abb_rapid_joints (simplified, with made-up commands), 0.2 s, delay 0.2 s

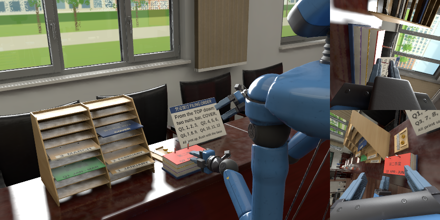R joints 4 32 121 50 -105 -150, 589 -87 1032, 49 71 -51, 25 -68 -69, 94. L joints -23 -9 123 -37 -38 124, 563 103 867, 99 -1 -13, 13 0 99, 20. Torso joints 501. Base. Camera -483 953 1509, 79 -53 -30, -57 -82 -3
T_ROB_R: MoveAbsJ [4.1,32.4,121.1,49.9,-105.3,-149.8], v10, fine, tool0;
T_ROB_R: g_MoveTo 94.0;
T_ROB_L: MoveAbsJ [-22.8,-9.1,123.1,-37.4,-38.1,123.8], v10, fine, tool0;
T_ROB_L: g_MoveTo 20.0;
Set_torso [500.8];
Set_base [0.0,0.0,0.0];

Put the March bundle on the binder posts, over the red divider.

T_ROB_L: MoveAbsJ [-3.7,-7.5,125.8,-6.8,-35.4,96.1], v800, fine, tool0;
Set_base [0.0,-0.1,0.0];
